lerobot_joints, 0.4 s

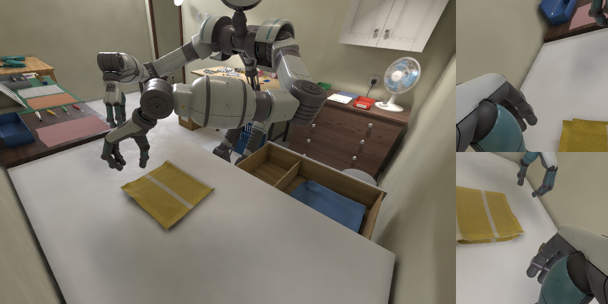R joints 75 43 -43 105 67 -74 -3, 739 -144 321, -1 0 -100, 66 75 -1, 45, tips 21 25 153, 30 90 155, 6 91 155. L joints 97 44 -69 84 81 -59 -11, 861 181 329, 1 0 -100, -69 72 -1, 45, tips 21 -25 153, 30 -91 155, 6 -91 154. Torso joints 451. Base. Camera 1072 745 736, -65 -52 -55, -65 75 5
{"right_j1.pos": 74.6, "right_j2.pos": 42.8, "right_j3.pos": -43.2, "right_j4.pos": 105.0, "right_j5.pos": 66.7, "right_j6.pos": -74.2, "right_j7.pos": -3.4, "right_grip.pos": 38, "right_thumb_x.pos": 21.0, "right_thumb_y.pos": 25.2, "right_thumb_z.pos": 153.2, "right_index_x.pos": 30.0, "right_index_y.pos": 90.4, "right_index_z.pos": 155.0, "right_middle_x.pos": 5.5, "right_middle_y.pos": 90.8, "right_middle_z.pos": 154.5, "left_j1.pos": 97.0, "left_j2.pos": 43.7, "left_j3.pos": -69.4, "left_j4.pos": 84.1, "left_j5.pos": 81.4, "left_j6.pos": -58.6, "left_j7.pos": -10.5, "left_grip.pos": 38, "left_thumb_x.pos": 21.0, "left_thumb_y.pos": -25.4, "left_thumb_z.pos": 153.4, "left_index_x.pos": 29.8, "left_index_y.pos": -90.5, "left_index_z.pos": 154.5, "left_middle_x.pos": 5.8, "left_middle_y.pos": -90.9, "left_middle_z.pos": 154.5, "t1.pos": 450.9, "forward.pos": 0.0, "left.pos": 0.0, "turn_left.pos": 0.0}

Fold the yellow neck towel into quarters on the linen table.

{"right_j1.pos": 74.9, "right_j2.pos": 38.1, "right_j3.pos": -46.2, "right_j4.pos": 103.1, "right_j5.pos": 70.3, "right_j6.pos": -74.2, "right_j7.pos": -13.7, "right_grip.pos": 38, "right_thumb_x.pos": 21.2, "right_thumb_y.pos": 25.7, "right_thumb_z.pos": 153.2, "right_index_x.pos": 30.0, "right_index_y.pos": 90.5, "right_index_z.pos": 155.0, "right_middle_x.pos": 5.5, "right_middle_y.pos": 90.8, "right_middle_z.pos": 154.5, "left_j1.pos": 95.2, "left_j2.pos": 40.5, "left_j3.pos": -68.7, "left_j4.pos": 81.1, "left_j5.pos": 86.7, "left_j6.pos": -59.6, "left_j7.pos": -23.5, "left_grip.pos": 38, "left_thumb_x.pos": 21.2, "left_thumb_y.pos": -25.3, "left_thumb_z.pos": 153.4, "left_index_x.pos": 29.7, "left_index_y.pos": -90.5, "left_index_z.pos": 154.5, "left_middle_x.pos": 5.8, "left_middle_y.pos": -91.0, "left_middle_z.pos": 154.4, "t1.pos": 450.9, "forward.pos": -0.1, "left.pos": 0.0, "turn_left.pos": 0.0}
